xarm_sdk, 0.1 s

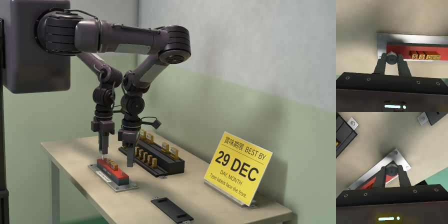R 366 -44 941, 0 0 -100, -57 -82 0, 27. L 343 144 930, 0 0 -100, -5 -100 0, 25. Base. Camera -331 -1431 1513, 50 83 -24, 86 -51 5
right.set_servo_cartesian([365.8, -44.0, 941.1, -179.9, 0.1, -34.4])
right.set_gripper_position(206)
left.set_servo_cartesian([342.7, 144.5, 929.6, 179.8, 0.2, -3.1])
left.set_gripper_position(194)
base.move(0.0, 0.0, 0.0)

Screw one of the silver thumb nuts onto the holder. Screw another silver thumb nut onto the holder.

right.set_servo_cartesian([342.4, -32.7, 941.6, -180.0, 0.1, -27.9])
right.set_gripper_position(0)
left.set_servo_cartesian([342.6, 144.2, 930.1, 179.8, 0.2, -3.2])
left.set_gripper_position(3)
base.move(-0.1, 0.1, 0.0)
